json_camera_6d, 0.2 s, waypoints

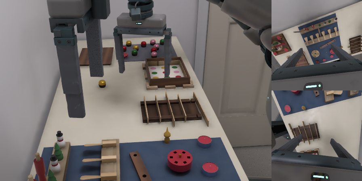R 25 -61 980, 6 87 50, -95 -10 29, 128. L -81 -5 557, 3 88 48, 12 -48 87, 128. Base. Camera 563, -3 -88 -48
{"right": {"position": [0.025, -0.061, 0.980], "rotation": [-0.297, 0.492, -0.819, -0.953, -0.099, 0.286], "gripper": 0.128}, "left": {"position": [-0.081, -0.005, 0.557], "rotation": [-0.993, -0.031, 0.115, 0.116, -0.481, 0.869], "gripper": 0.128}, "base": [0.000, 0.000, 0.000]}

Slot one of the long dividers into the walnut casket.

{"right": {"position": [0.065, -0.055, 0.979], "rotation": [-0.110, 0.492, -0.864, -0.993, -0.014, 0.119], "gripper": 0.128}, "left": {"position": [-0.081, -0.005, 0.557], "rotation": [-0.993, -0.032, 0.114, 0.116, -0.479, 0.870], "gripper": 0.128}, "base": [0.000, 0.000, 0.000]}
